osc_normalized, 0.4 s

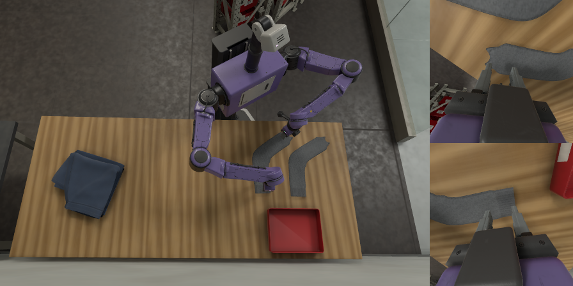R 523 -179 855, 0 0 -100, 86 -51 0, 44. L 359 85 857, 0 0 -100, 7 -100 0, 41. Base. Camera 590 -581 2274, -26 20 -94, 53 85 4

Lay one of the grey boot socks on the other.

[-0.015, -0.010, -0.148, 0.000, 0.000, 0.000, 0.06, 0.005, -0.009, -0.153, 0.000, 0.000, 0.000, 0.12, 0.000, 0.000, 0.000]
